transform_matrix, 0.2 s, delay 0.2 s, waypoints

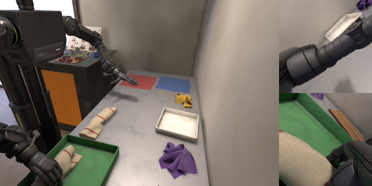R 371 -375 832, 9 0 -100, 100 0 9, 52, tips 15 -4 104, 17 61 106, 3 60 106, -11 60 103, -23 74 92. L 425 279 892, 31 -6 -95, -94 16 -31, 81, tips 102 -1 26, 23 -121 81, 4 -129 85, -14 -120 84, -32 -103 72. Base. Camera 755 -643 1383, -22 85 -48, 97 26 3
right matrix: -0.002 0.996 0.088 0.371 1.000 0.001 0.001 -0.375 0.001 0.088 -0.996 0.832; gripper: 0.052; thumb: 0.015 -0.004 0.104; index: 0.017 0.061 0.106; middle: 0.003 0.060 0.106; ring: -0.011 0.060 0.103; little: -0.023 0.074 0.092
left matrix: -0.171 -0.936 0.307 0.425 -0.985 0.161 -0.056 0.279 0.003 -0.312 -0.950 0.892; gripper: 0.081; thumb: 0.102 -0.001 0.026; index: 0.023 -0.121 0.081; middle: 0.004 -0.129 0.085; ring: -0.014 -0.120 0.084; little: -0.032 -0.103 0.072
base: 0.000 0.000 0.000

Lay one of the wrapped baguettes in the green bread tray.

right matrix: -0.002 0.996 0.086 0.368 1.000 0.002 0.000 -0.375 0.000 0.086 -0.996 0.831; gripper: 0.037; thumb: 0.013 0.011 0.106; index: 0.017 0.059 0.106; middle: 0.004 0.061 0.106; ring: -0.010 0.063 0.103; little: -0.023 0.077 0.091
left matrix: -0.164 -0.938 0.307 0.426 -0.986 0.155 -0.053 0.279 0.002 -0.311 -0.950 0.892; thumb: 0.102 0.000 0.027; index: 0.023 -0.121 0.082; middle: 0.004 -0.128 0.086
base: 0.000 -0.001 0.000
